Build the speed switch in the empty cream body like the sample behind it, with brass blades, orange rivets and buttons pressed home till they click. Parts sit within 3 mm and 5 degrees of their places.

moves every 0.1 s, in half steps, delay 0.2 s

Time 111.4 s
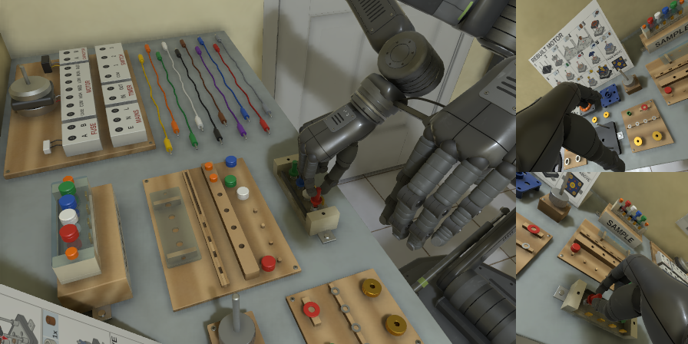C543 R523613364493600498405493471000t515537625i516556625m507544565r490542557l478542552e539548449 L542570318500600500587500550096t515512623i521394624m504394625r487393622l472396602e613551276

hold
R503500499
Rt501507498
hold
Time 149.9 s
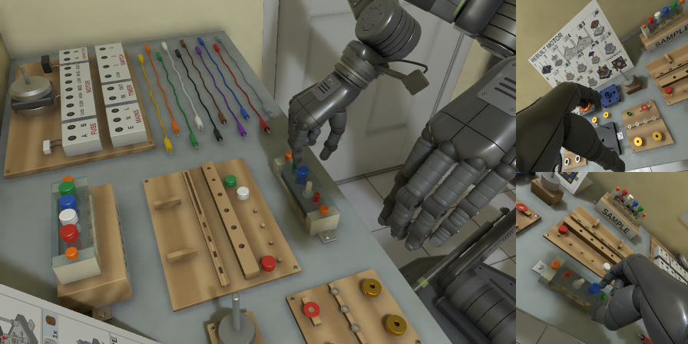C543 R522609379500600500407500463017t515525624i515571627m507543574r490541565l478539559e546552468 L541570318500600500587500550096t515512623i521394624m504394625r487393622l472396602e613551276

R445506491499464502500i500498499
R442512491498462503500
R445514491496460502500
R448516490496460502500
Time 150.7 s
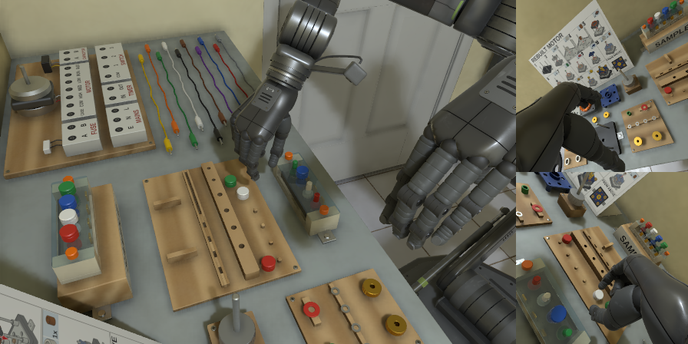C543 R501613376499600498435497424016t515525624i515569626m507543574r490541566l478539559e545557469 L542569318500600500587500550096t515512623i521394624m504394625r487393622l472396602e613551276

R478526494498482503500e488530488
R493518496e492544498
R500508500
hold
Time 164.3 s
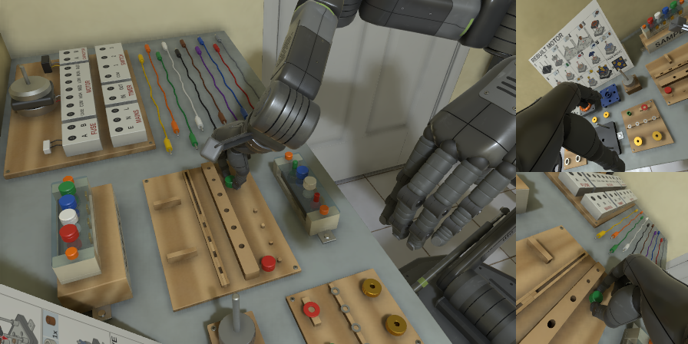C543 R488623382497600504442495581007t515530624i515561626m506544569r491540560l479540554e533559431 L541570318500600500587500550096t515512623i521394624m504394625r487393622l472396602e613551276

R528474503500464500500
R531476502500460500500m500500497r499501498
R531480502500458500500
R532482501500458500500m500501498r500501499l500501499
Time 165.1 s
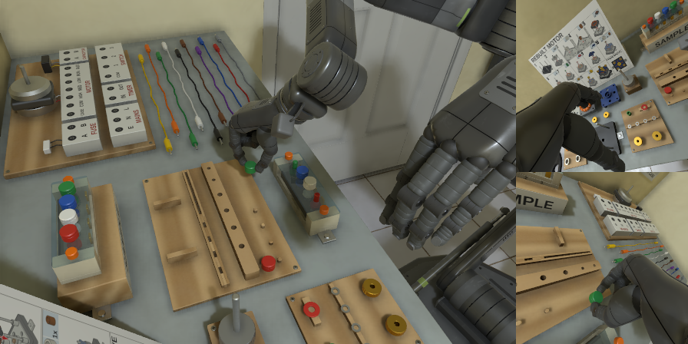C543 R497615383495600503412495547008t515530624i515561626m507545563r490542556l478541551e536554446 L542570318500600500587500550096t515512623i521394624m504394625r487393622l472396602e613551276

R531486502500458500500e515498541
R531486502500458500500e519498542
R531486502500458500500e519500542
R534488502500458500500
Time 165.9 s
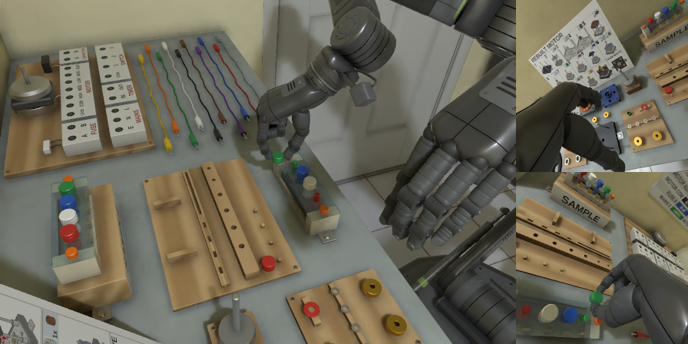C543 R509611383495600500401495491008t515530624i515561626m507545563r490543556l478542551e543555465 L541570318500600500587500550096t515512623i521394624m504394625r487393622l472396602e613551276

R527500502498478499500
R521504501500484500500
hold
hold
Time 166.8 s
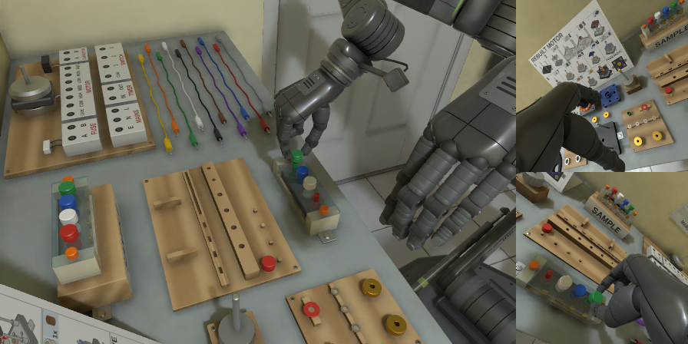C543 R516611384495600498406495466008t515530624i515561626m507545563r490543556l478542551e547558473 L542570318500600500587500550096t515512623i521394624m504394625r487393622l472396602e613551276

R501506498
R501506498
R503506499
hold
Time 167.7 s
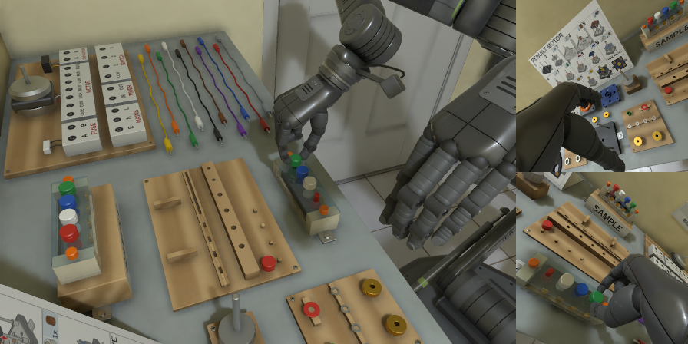C543 R515613384495600498406495466008t515530624i515561626m507545563r490543556l478542551e547558472 L542569318500600500587500550096t515512623i521394624m504394625r487393622l472396602e613551276

Rt500499500
Rt500498500i500502500
Rt500498500i499502500
Rt500495500i499506500m500500502r500499501l500499501
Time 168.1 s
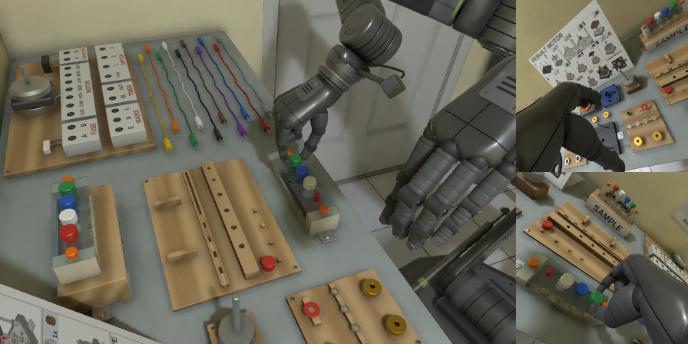C543 R515613384496600498406495466010t515528624i515562626m507545563r490543556l478542551e547558472 L542569318500600500587500550096t515512623i521394624m504394625r487393622l472396602e613551276

Rt500497500m500501504r500499502l501498503
Ri500504500m500499505r500498506l500498505
Rm500498508r500499504
R503496499r500497504
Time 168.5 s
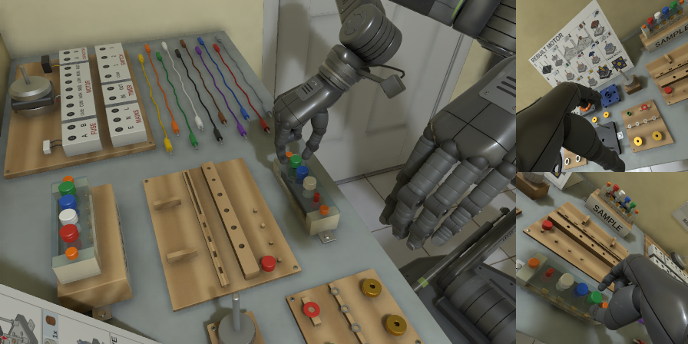C543 R515613384496600498406495466017t515524624i515567626m507545565r490542557l478541552e547558472 L542570318500600500587500550096t515512623i521394624m504394625r487393622l472396602e613551276

R503486499r500499505l501500502
R504478500m499500502
R512478503501500498500m499500502l501500502
R521484508503500495500l500500502
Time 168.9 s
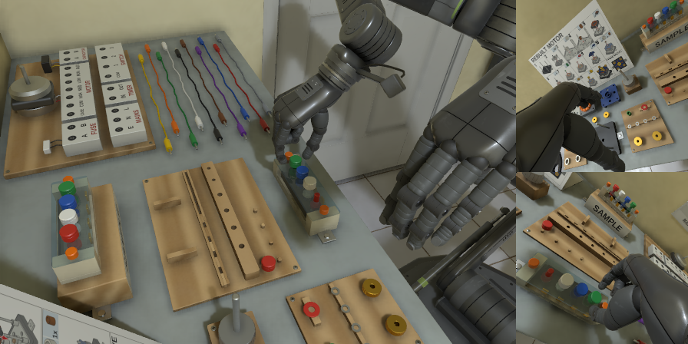C543 R516612384496600498406495466017t514524624i515569626m507543572r490539563l478539556e547558472 L541570318500600500587500550096t515512623i521394624m504394625r487393622l472396602e613551276

R529494510502500492500r500500501
R530502513501500494500
R520508510500500496500l500500501
R511512504
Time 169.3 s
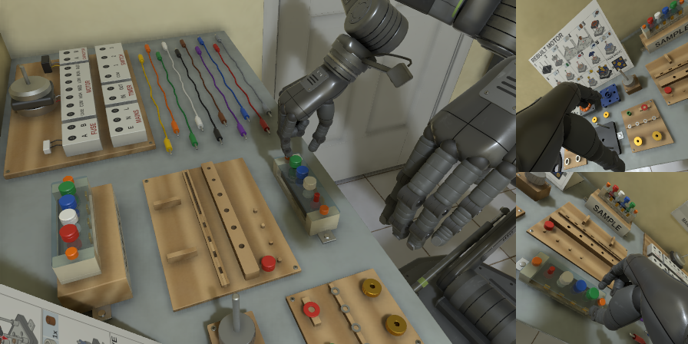C543 R519610385498600500406498466017t514524624i515569626m506543574r490540566l479539559e548558474 L542569318500600500587500550096t515512623i521394624m504394625r487393622l472396602e613551276

R504514500e500500500
R503518502e500500500
R503524502
R505528503i500501500
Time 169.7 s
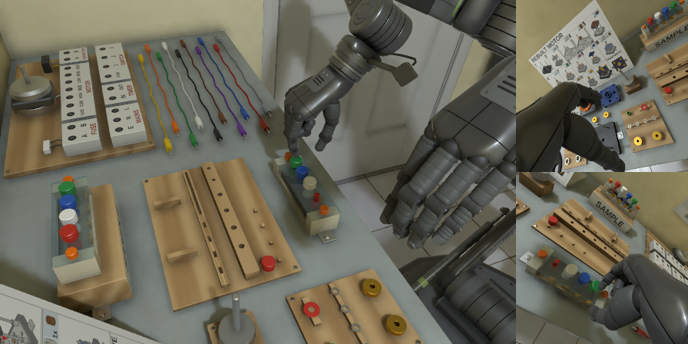C543 R521611387499600499406499466016t514524624i515568626m506543574r490540566l478539560e549558475 L542569318500600500587500550096t515512623i521394624m504394625r487393622l472396602e613551276

hold
hold
R507524504
Ri500502501
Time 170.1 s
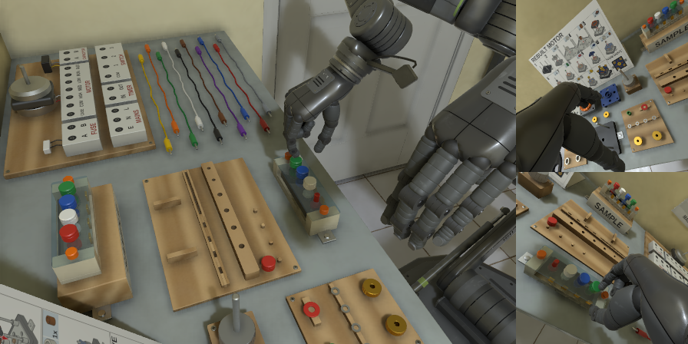C543 R521611387498600498406497466016t514524624i515567625m506543574r490540566l478539560e549558475 L542570318500600500587500550096t515512623i521394624m504394625r487393622l472396602e613551276

Ri500503501
R505516503
R504502500
R501488491506496494500i500502502
R498478480505492499500
R491474464503484502500
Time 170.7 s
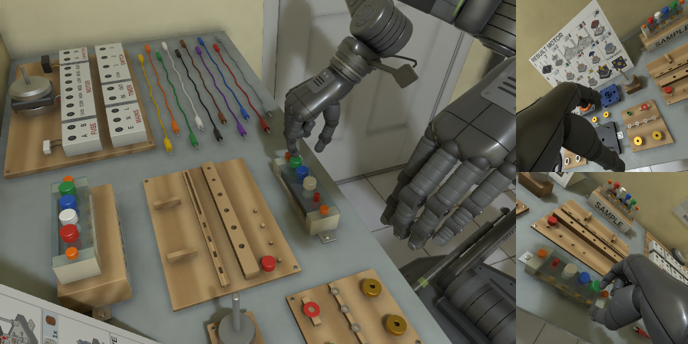C543 R521611387499600499406498466017t514524624i515569625m506543574r490540566l478539560e549558475 L542570318500600500587500550096t515512623i521394624m504394625r487393622l472396602e613551276

R487478448504476505500i500498499
R480488437505470508500
R478496431506464510500
R478502431506462510500e478488452
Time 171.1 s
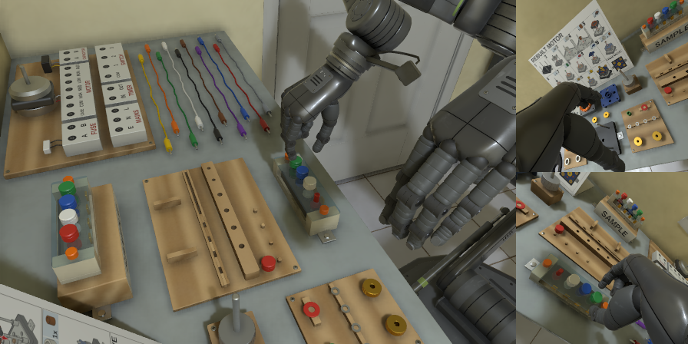C543 R519608381498600501410499457018t514524624i515570626m506543574r490540566l478539560e546555470 L542569318500600500587500550096t515512623i521394624m504394625r487393622l472396602e613550276

R479504434506460510500e480490455
R480504437504460509500e482494459
R481506438504460509500
R483508439506460510500
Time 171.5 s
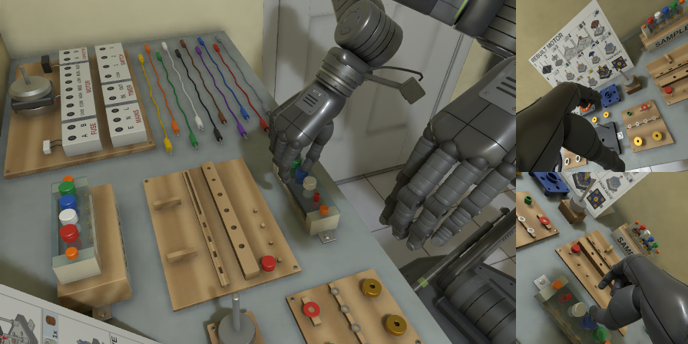C543 R514608367491600504424496435017t514524624i515569625m506543574r490540566l478539560e541553460 L541570318500600500587500550096t515512623i521394624m504394625r487393622l472396602e613551276

R481512438506460510500
R481514435506460510500
R479518434506460510500
R481522435504462509500
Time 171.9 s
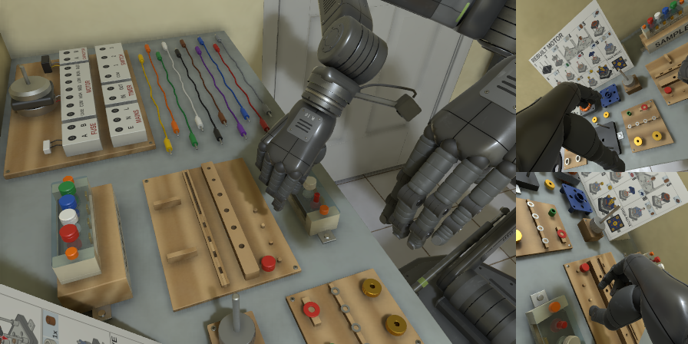C543 R510610355484599505445495417017t514524624i515569625m506543574r490540566l478539560e538553451 L542569318500600500587500550096t515512623i521394624m504394625r487393622l472396602e613551276

R482528440504466509500
R485532454502472508500
R492534470501480505500
R497526486501490503500
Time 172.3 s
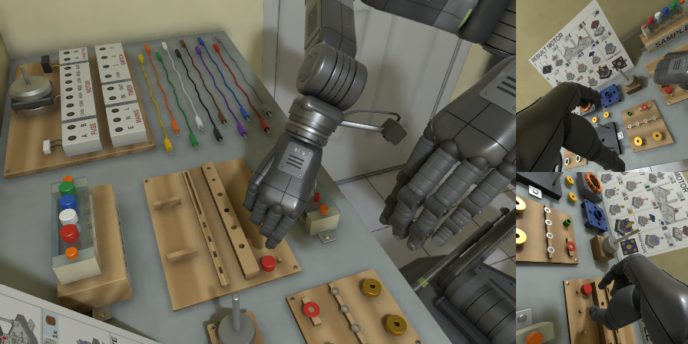C543 R505615342477597503468496405017t514524624i515569625m506543574r490540566l478539560e535555441 L542569318500600500587500550096t515512623i521394624m504394625r487393622l472396602e613551276

R500514496
hold
hold
R503506502
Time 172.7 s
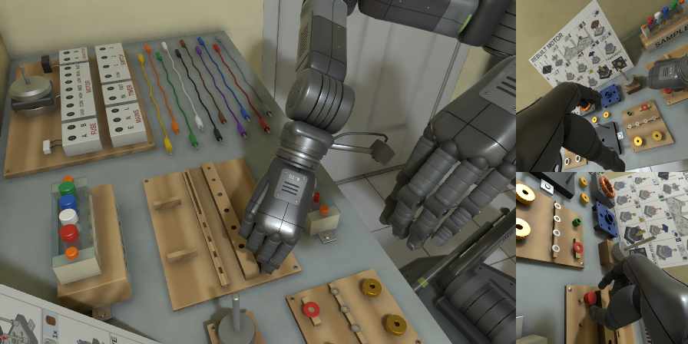C543 R504620338474597502477496403017t514524624i515569625m506543574r490540566l478539560e534558437 L542569318500600500587500550096t515512623i521394624m504394625r487393622l472396602e613551276

R502512501e499502497
R502516501e499504495
R503512499e499504495
R503508499
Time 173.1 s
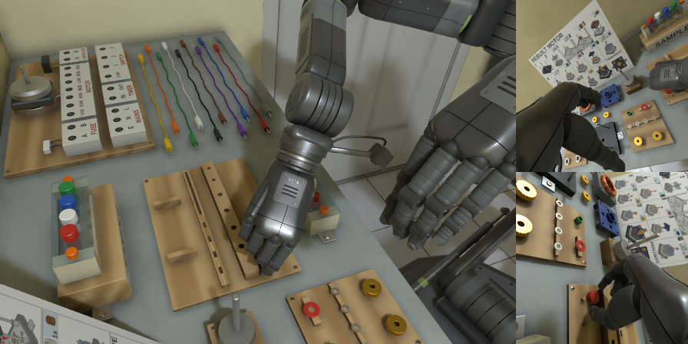C543 R504622338474597502477496403017t514524624i515569625m506543574r490540566l478539560e534559437 L542570318500600500587500550096t515512623i521394624m504394625r487393622l472396602e613551276

hold
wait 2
Rt501503500i500497500
Rt501505500i500495500
hold
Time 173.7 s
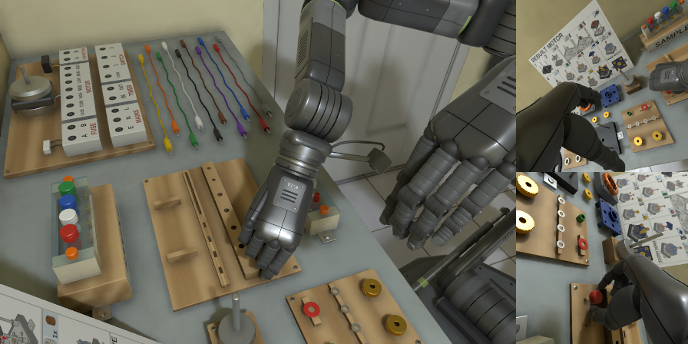C543 R504624338474597502477496403017t515524624i515569625m506543574r490540566l478539560e534559436 L542569318500600500587500550096t515512623i521394624m504394625r487393622l472396602e613551276

Rt500504500i500495500
Rt500504500i500495500
Rt500504500i500495500
Rt500501499i500498499
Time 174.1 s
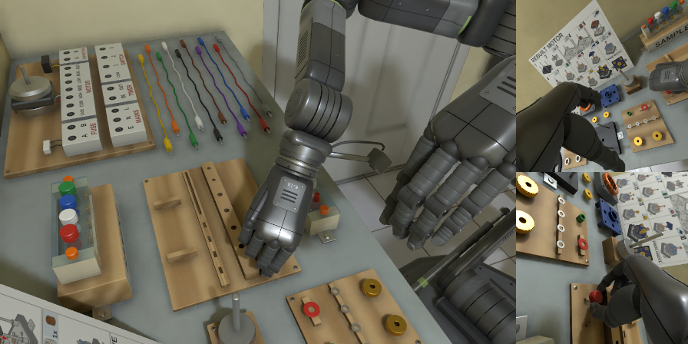C543 R504624338474597502477496403009t515530624i516564626m506543574r490540566l478539560e534559436 L542569318500600500587500550096t515512623i521394624m504394625r487393622l472396602e613551276

Rt500505498i500494498m500500499r500500499l501500499
Rt500508497i501491497m500500497r500500497l501500497
Ri501492498
R504496500m500500497r500500497
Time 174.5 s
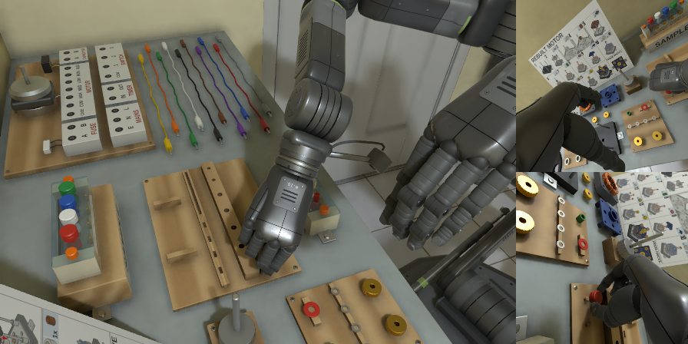C543 R504624338474597502477496403008t515530624i515562625m506543574r490540566l479539559e534559436 L542569318500600500587500550096t515512623i521394624m504394625r487393622l472396602e613551276

R505488503499504502500t501508498m500500497r500500497l501500498
R509480508499508502500m500500497r500500497l501500498
R516474516500516500500m500500497r500500497l500500498
R523474523500524500500m500500497r500500497l500500498
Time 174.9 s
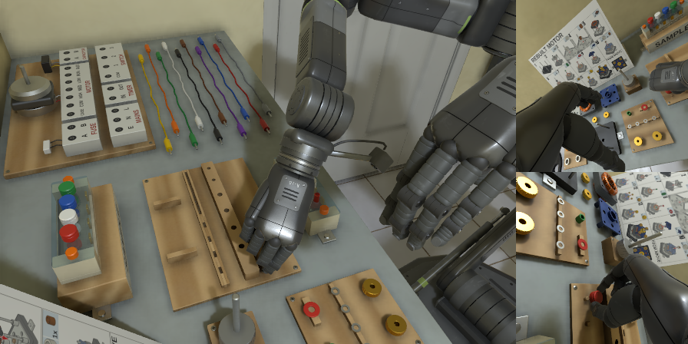C543 R504623339474596502475495403007t515531624i515561625m506544570r490540562l479539556e534559437 L541570318500600500587500550096t515512623i521394624m504394625r487393622l472396602e613551276

R527474530500534500500
R527476533500538500500m500500497r500501497l500501498
R527476533500542500500
R528478531502542501500m500500497l500501498
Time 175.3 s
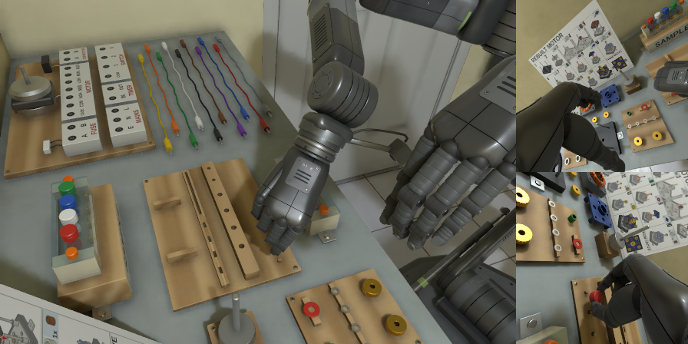C543 R508618344475597506459495409007t515531624i515561625m506544567r491540559l479539553e535556440 L542569318500600500587500550096t515512623i521394624m504394625r487393622l472396602e613551276

R529480529502542501500
R528480528500542500500m500501498r499501499l500501499
R528482531500542500500e504478486
R527482533500542500500
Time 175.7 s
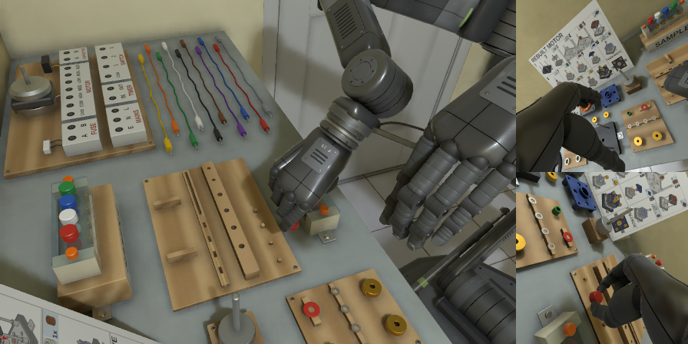C543 R513615351477596513435495425007t515531624i515561625m506544564r491541557l479541551e536553441 L542569318500600500587500550096t515512623i521394624m504394625r487393622l472396602e613551276

R529484534502540501500r500502499
R529482534503540499500
R529484534501536498500
R527488530500530500500
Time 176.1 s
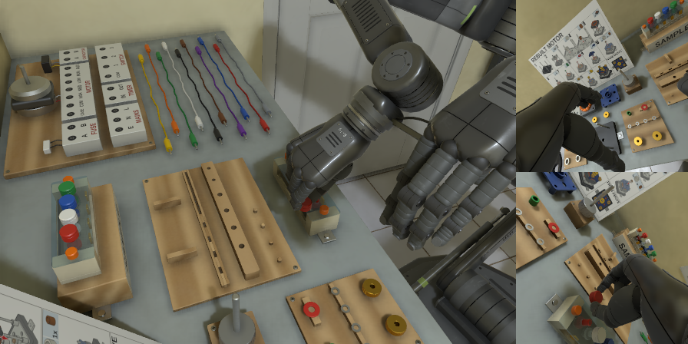C543 R518611357481596519416494446008t515531624i515561625m506545563r490542556l478541551e536549439 L542570318500600500587500550096t515512623i521394624m504394625r487393622l472396602e613551276

R522496525500522500500
R516502516502514501500
R508502510
hold
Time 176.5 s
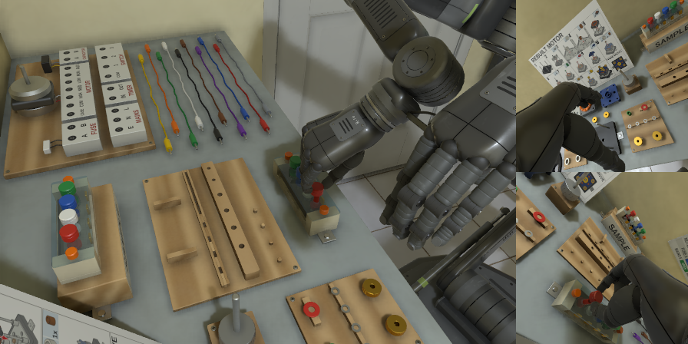C543 R523610363486597522407495463008t515531624i515561625m506545563r490543556l478541551e537547438 L542569318500600500587500550096t515512623i521394624m504394625r487393622l472396602e613551276

hold
R503498499
hold
R503500499
R502502497
R502506497
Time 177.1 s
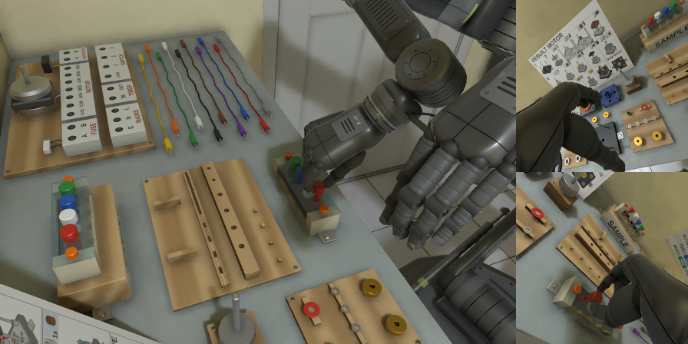C543 R523610364486596523407495464008t515531624i515561625m506545563r490543556l478541551e537547438 L542569318500600500587500550096t515512623i521394624m504394625r487393622l472396602e613551276

R503506499
R503506499
R503506499
R503506499
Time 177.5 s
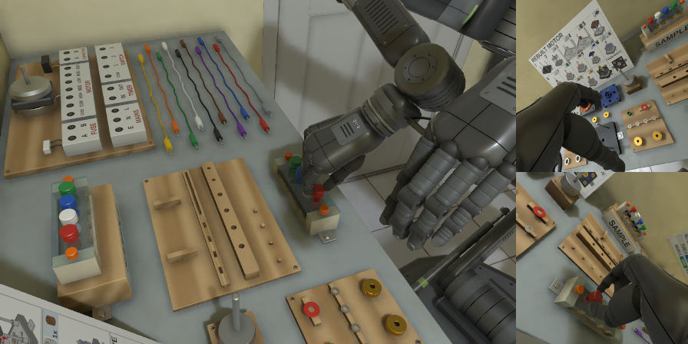C543 R523612364486596523407495464008t515531624i515561625m506545563r490543556l478541551e537548437 L542570318500600500587500550096t515512623i521394624m504394625r487393622l472396602e613551276

hold
hold
hold
Rt500504499i500496499
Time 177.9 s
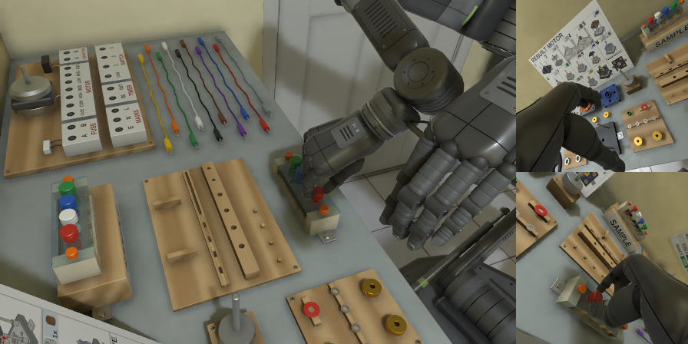C543 R523613364486596523407495464008t515531624i515561625m506545563r490543556l478541551e536548437 L542569318500600500587500550096t515512623i521394624m504394625r487393622l472396602e613551276

Rt501500500i500499500
Rt500499500i500501500
Rt500498500i500502500
Rt500498500i500502500
Rt500497500i500503500
Rt500497500i500505500m500500502r500499502l500499501
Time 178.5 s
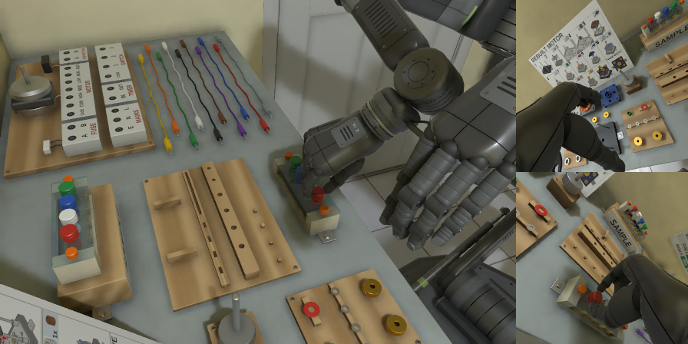C543 R523613364486596523407495464010t515529624i515563626m506545563r490543556l478541551e536548437 L542570318500600500587500550096t515512623i521394624m504394625r487393622l472396602e613551276

Rm500497504r500497503l501497503
Rm500500505r500498506l500498505
Rm500500506r500499504l500499503
R502492501m500500506r500500503l500500502
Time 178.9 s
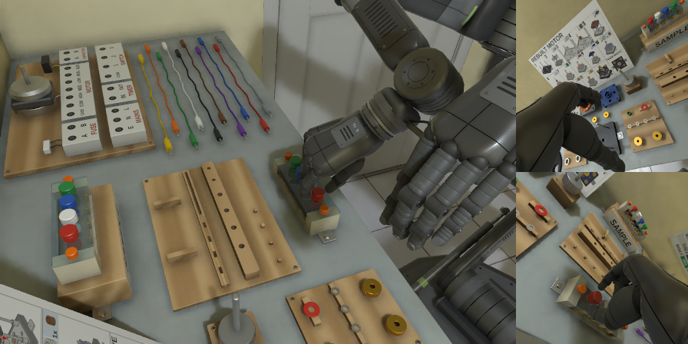C543 R523613364486596523407495464015t515526624i515568626m506544565r490541557l478540552e536548437 L542570318500600500587500550096t515512623i521394624m504394625r487393622l472396602e613551276

R502482501m500500505r500500502l501500502
R504476500497502498500m500499503r500500502
R508480502493502496500m500500502r500500502
R510488506488500493500m500500502r500500502l500500502
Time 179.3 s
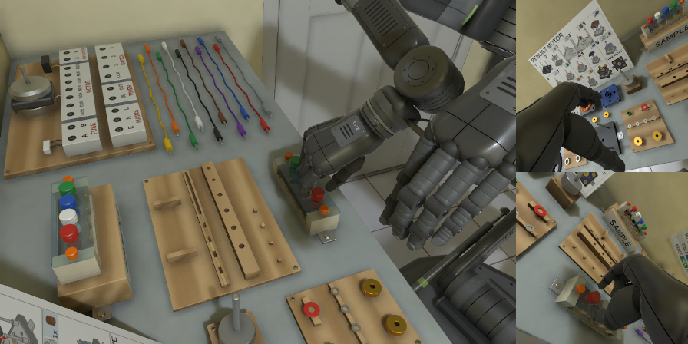C543 R523612364486596523407495464016t515525624i515569626m506543572r490540562l478539556e537548437 L542570318500600500587500550096t515512623i521394624m504394625r487393622l472396602e613551276

R513494510483500490500r500500502
R515496514479500488500r500500502l500500502
R517498515478500487500
R516500512479500488500
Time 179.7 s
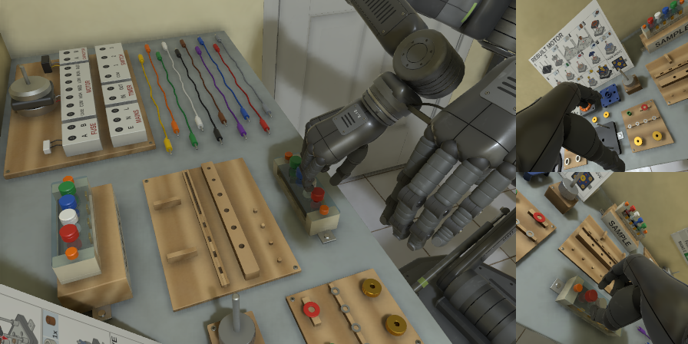C543 R525610364491598516406497465016t515525624i515569626m506543574r490540564l479539558e537548443 L542570318500600500587500550096t515512623i521394624m504394625r487393622l472396602e613551276

R515502509485502491500
R510506506490502494500
R508510502
R503512502
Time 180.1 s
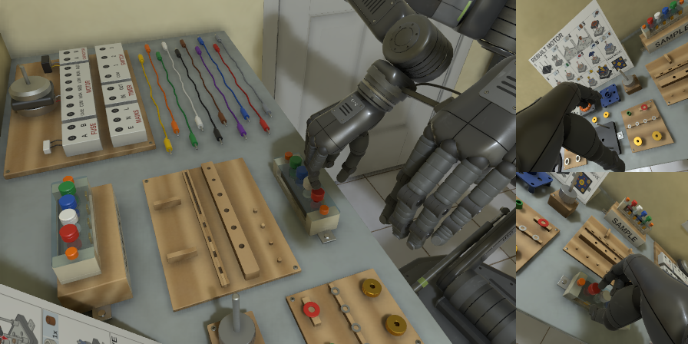C543 R528610366499600502406499466016t515525624i515569626m506543574r490540566l479539559e538552452 L542569318500600500587500550096t515512623i521394624m504394625r487393622l472396602e613551276

R503516502
R502520504
R504526505
R504528505i499501500e497504501
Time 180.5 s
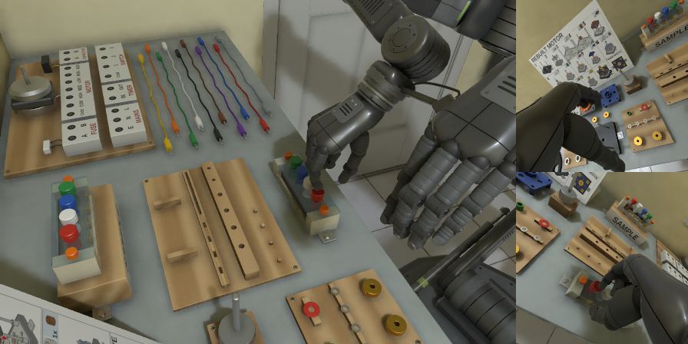C543 R528611367499600499406499466015t515525624i515568625m506543574r490540566l479539559e539553454 L542569318500600500587500550096t515512623i521394624m504394625r487393622l472396602e613551276

hold
hold
hold
R505512503t500495501i500507502
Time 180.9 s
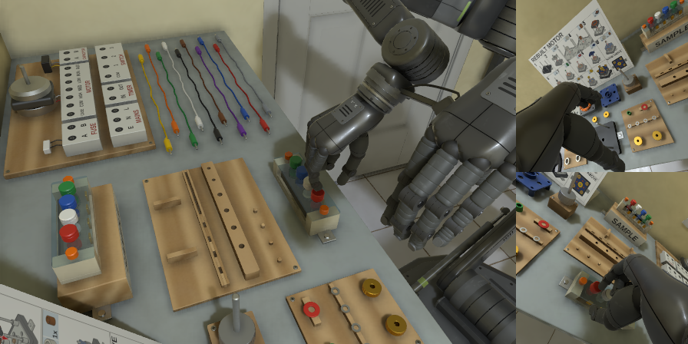C543 R528612366498600498406497466015t515525624i515567624m506543574r490540566l479539559e539553454 L542570318500600500587500550096t515512623i521394624m504394625r487393622l472396602e613551276

R506496501t500489501i500515502
R504470500t500484500i500523501
R503444502t500483500i500528499
R507416511i500513499
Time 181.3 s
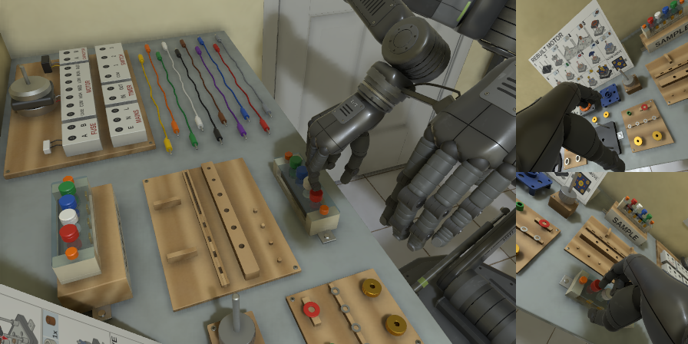C543 R528611367499600499406499466026t515519625i515576626m506543574r490540566l479539559e539553454 L541570318500600500587500550096t515512623i521394624m504394625r487393622l472396602e613551276

R512406523i500501500
R512410530i500494501e524468533
R511420532i500495500
R510438529
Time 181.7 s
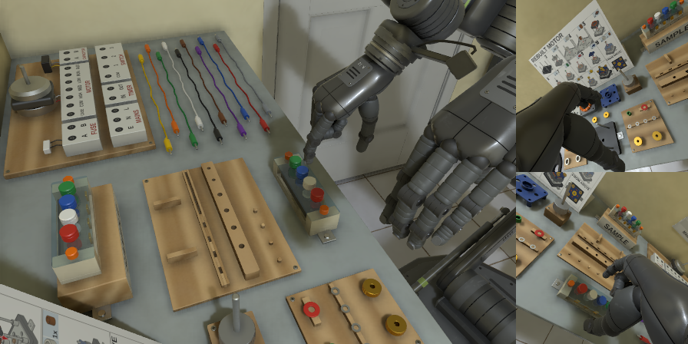C543 R529595370500600500406500466049t515504625i515593625m506543574r490540566l479539559e541548456 L542569318500600500587500550096t515512623i521394624m504394625r487393622l472396602e613551276

R509454524
R508474514
hold
hold
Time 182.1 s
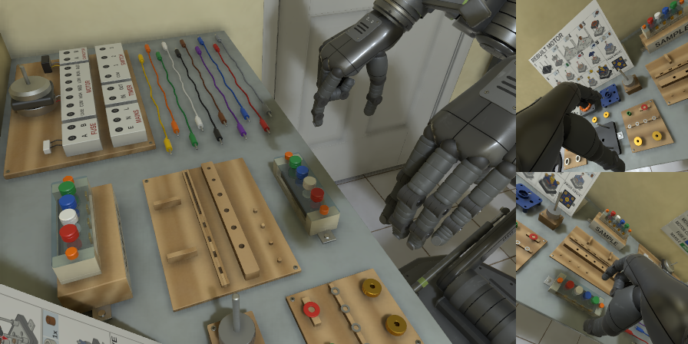C543 R531584375500600500406500466047t515504625i515589625m506543574r490540566l479539559e545544462 L542569318500600500587500550096t515512623i521394624m504394625r487393622l472396602e613551276

hold
hold
hold
hold
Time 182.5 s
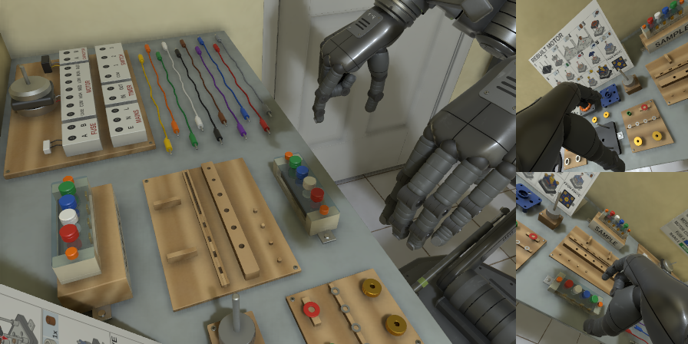C543 R531584376500600500406500466047t515504625i515589625m506543574r490540566l479539559e546544463 L541569318500600500587500550096t515512623i521394624m504394625r487393622l472396602e613551276

hold
hold
hold
hold
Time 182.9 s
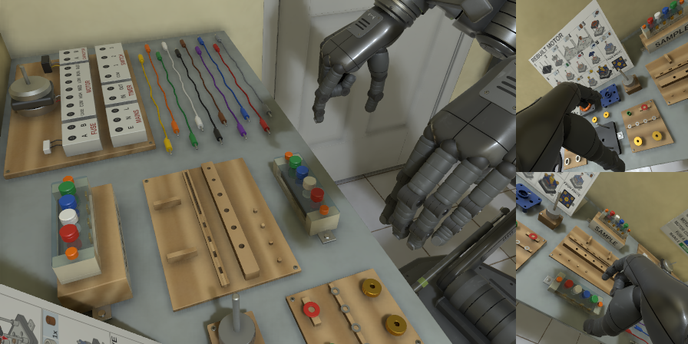C543 R531584376500600500406500466047t515504625i515589625m506543574r490540566l479539559e546544463 L542569318500600500587500550096t515512623i521394624m504394625r487393622l472396602e613551276

done
